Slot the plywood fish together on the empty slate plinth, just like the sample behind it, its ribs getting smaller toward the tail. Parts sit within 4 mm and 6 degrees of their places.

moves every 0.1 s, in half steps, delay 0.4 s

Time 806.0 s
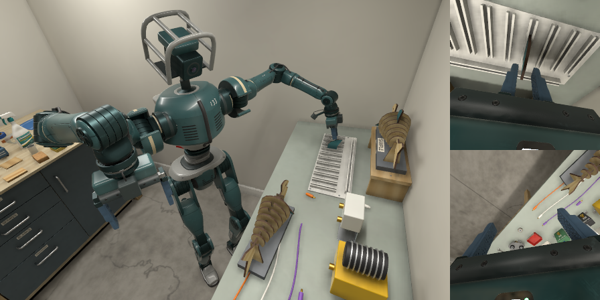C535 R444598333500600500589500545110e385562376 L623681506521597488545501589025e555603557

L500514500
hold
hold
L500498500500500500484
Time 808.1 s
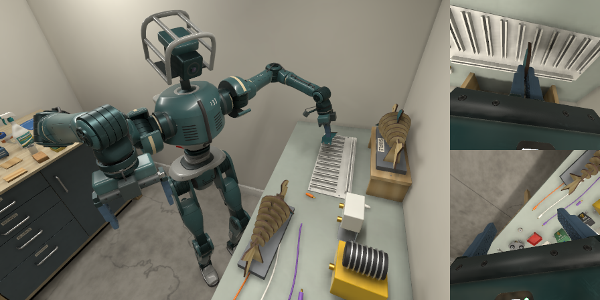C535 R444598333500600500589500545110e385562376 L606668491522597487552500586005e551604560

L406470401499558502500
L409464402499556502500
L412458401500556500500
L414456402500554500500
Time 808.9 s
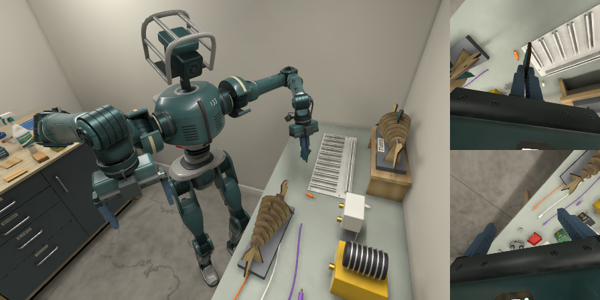C535 R444598333500600500589500545110e385562376 L565657451507597476596500526005e568605542

L422458396498554499500
L423464394497548501500
L424470391499540502500e485482363
L428480392500530500500e472480369
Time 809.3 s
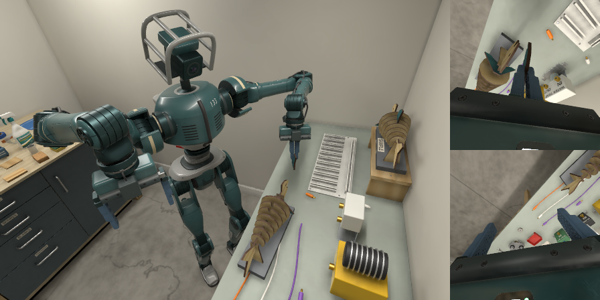C535 R444598333500600500589500545110e385562376 L548647430497597476599500486005e578603516

L435494396498518499500
L442510405497508501500
L462536434497502501500
L478554460
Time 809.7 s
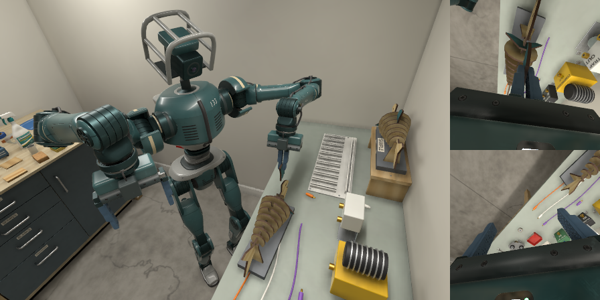C535 R444598333500600500589500545110e385562376 L532640407488597479589501454005e578600486

L493552483
L501538496
L502522501
hold
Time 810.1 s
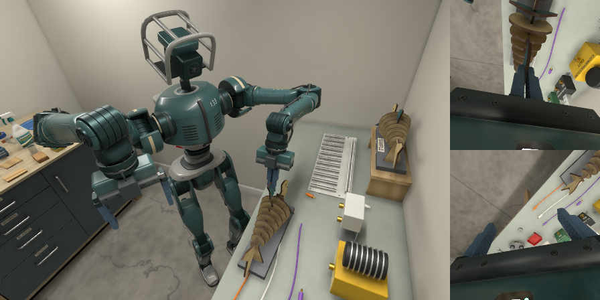C535 R444598332500600500589500545110e385562376 L521644390487597479585500448005e571600464

hold
hold
L500502500
L498506499
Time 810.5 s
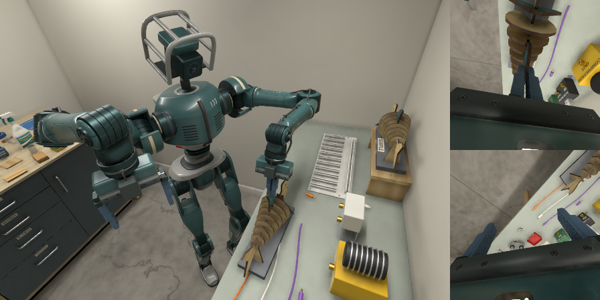C535 R444598333500600500589500545110e385562376 L520651389487597478586500449005e570604463

L498510499502500501500
L497510501
L497510501
L500510500
L500510500
L500510500
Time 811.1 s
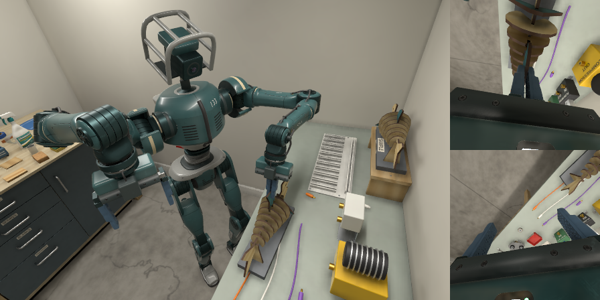C535 R444598333500600500589500545110e385562376 L520652388487597479586501449005e570605463

L500510500
L500512500e500500500
L500512500e500498500
L500510500
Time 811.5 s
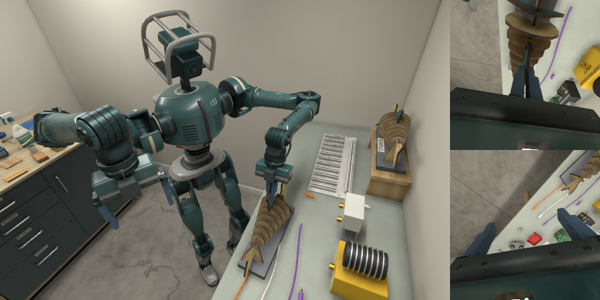C535 R444598333500600500589500545110e385562376 L520654389486597479586501449005e570606463

L500510500
L500510500
L500510500
L500510500
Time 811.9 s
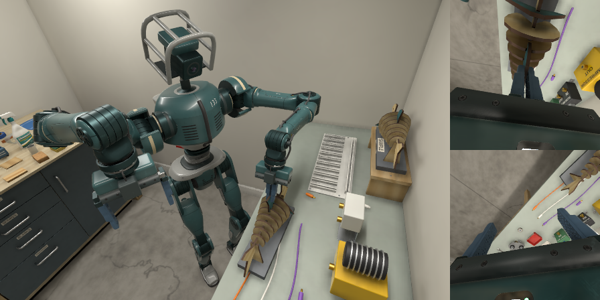C535 R444598333500600500589500545110e385562376 L520657389487597479586501449005e570606463

L500510500
L500510500
L500508500
hold
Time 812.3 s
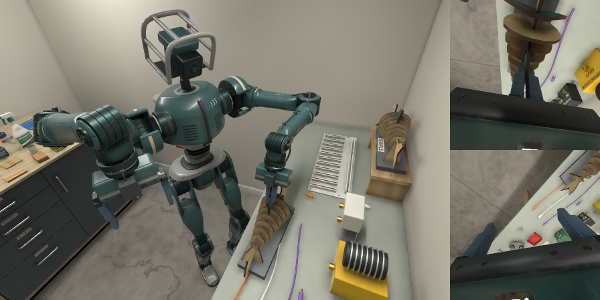C535 R444598333500600500589500545110e385562376 L520658389486597479586501449005e570607463

hold
L502502501500500500519
hold
L500500500
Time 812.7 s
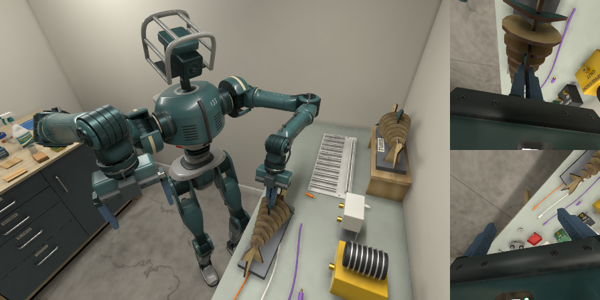C535 R444598333500600500589500545110e385562376 L520660388486597479586501449005e570608463

hold
hold
hold
hold
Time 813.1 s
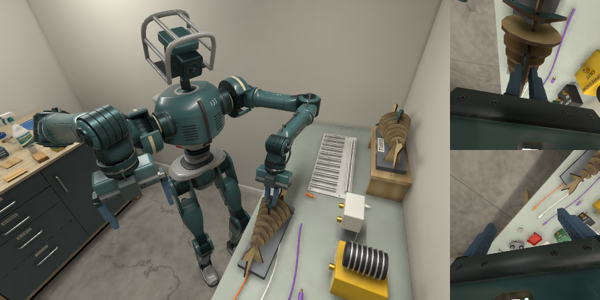C535 R444598333500600500589500545110e385562376 L520661389486597479586501449019e570608463

hold
L500488500
L499470502500500500540
L499444502500500500540
L496422501500500500540
L480414508500500500540
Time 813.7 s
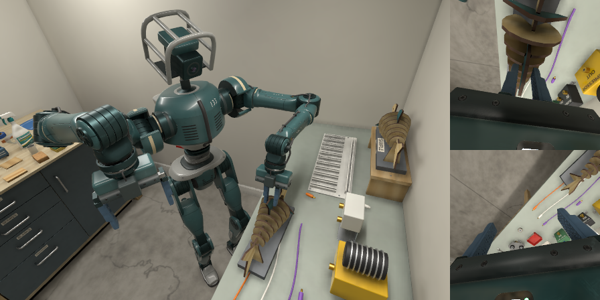C535 R444598333500600500589500545110e385562376 L520660389486597479586501449024e570608463

L462420518500500500540e491452490
L446442528500500500540
L436464532500500500540
L444482527502502501539
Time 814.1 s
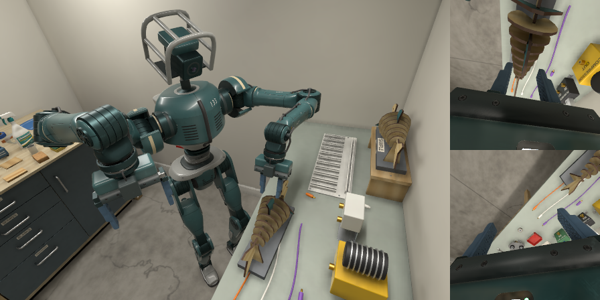C535 R444598333500600500589500545110e385562376 L519647389486597479586501449049e570603463

L464492517
L482498509
hold
hold
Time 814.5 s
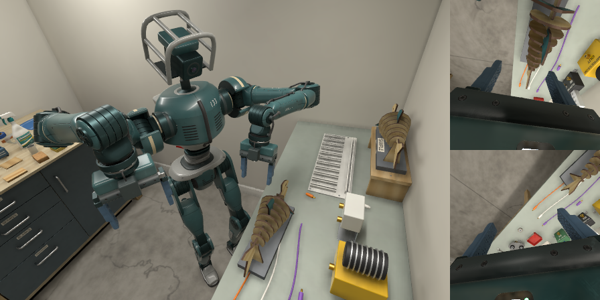C535 R444598333500600500589500545110e385562376 L507636395487597479586500449085e568595460

hold
hold
hold
hold
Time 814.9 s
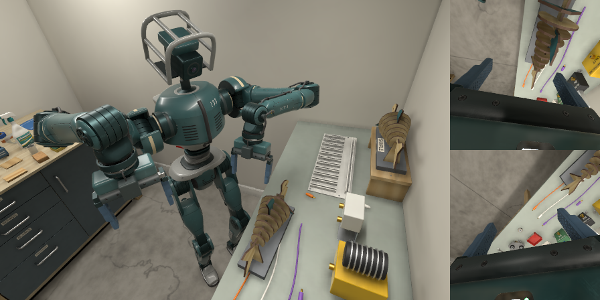C535 R444598333500600500589500545110e385562376 L504635397487597479585501448110e567594459

hold
hold
hold
hold
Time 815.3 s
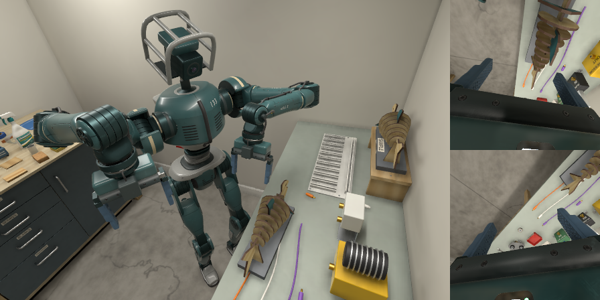C535 R444598333500600500589500545110e385562376 L504635397487597479585501448110e567594459

hold
hold
hold
hold
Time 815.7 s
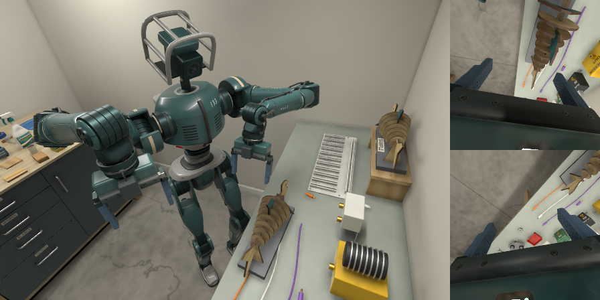C535 R444598333500600500589500545110e385562376 L504636397487597479585501448110e567594459

done
